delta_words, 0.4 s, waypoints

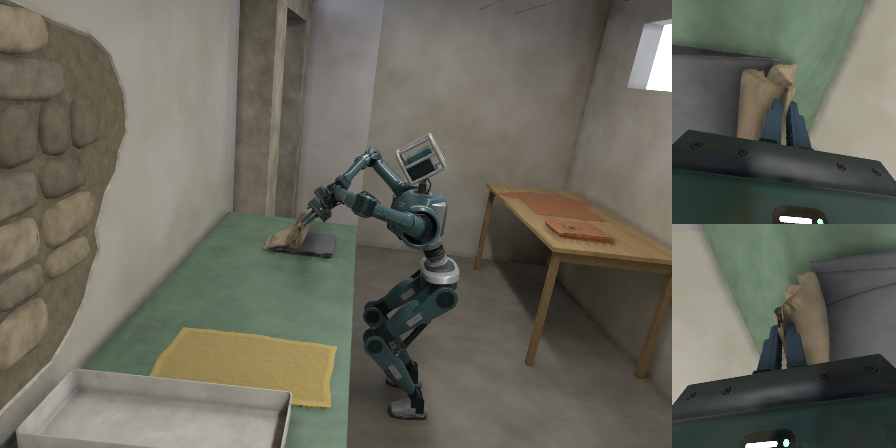R -58 707 2363, -69 72 4, 72 69 -4, 7. L -75 708 2147, -69 73 4, -72 -69 5, 8. Base. Camera 866, 3 31 95, 100 -10 0

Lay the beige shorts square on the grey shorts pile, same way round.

R right 79 down 72 near 4 tipleft 1 close 2 L right 80 down 72 near 5 tipleft 1 close 2 B500500500
